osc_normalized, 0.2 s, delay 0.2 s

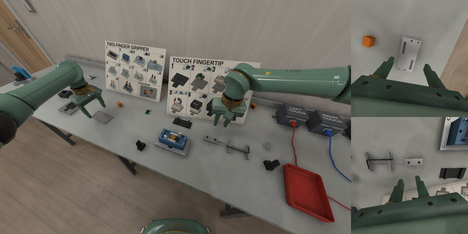R 494 -194 103, 0 0 -100, 17 98 0, 31. L 617 415 61, 0 0 -100, -90 45 0, 78. Base. Head 0 48. Camera 173 0 503, 67 0 -75, 0 -100 0

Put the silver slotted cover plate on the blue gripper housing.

[0.000, 0.000, 0.000, 0.000, 0.000, 0.000, 0.43, 0.003, 0.000, -0.006, 0.007, 0.008, 0.009, -0.43, 0.000, 0.000, 0.000, 0.000, 0.000]
